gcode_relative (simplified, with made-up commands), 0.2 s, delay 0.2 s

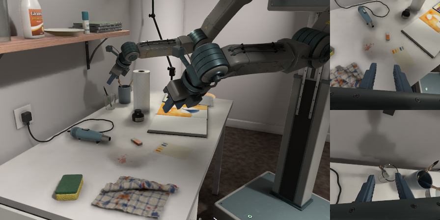R 556 -687 180, 12 -67 -73, -77 -53 36, 40. L 693 -58 247, -10 -69 -71, -99 8 7, 34. Camera 1168 488 501, -59 -73 -35, -78 63 2

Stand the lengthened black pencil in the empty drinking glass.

M2
